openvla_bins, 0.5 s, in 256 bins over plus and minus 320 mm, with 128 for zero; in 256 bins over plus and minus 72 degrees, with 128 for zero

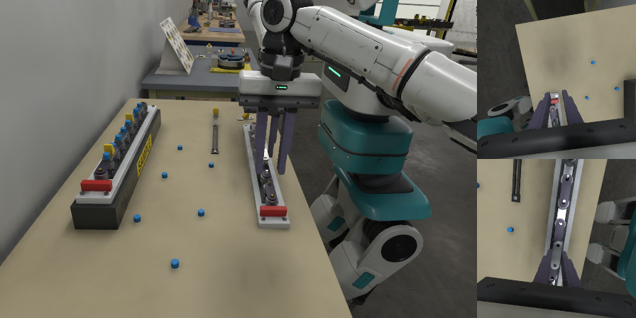R 71 -20 927, -5 88 46, 100 3 7, 21. L 58 12 614, -5 89 46, -100 -3 -7, 29. Base. Camera 479, 5 -89 -46

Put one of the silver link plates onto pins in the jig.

127 130 129 128 129 128 20 128 128 128 128 128 128 57 128 128 128
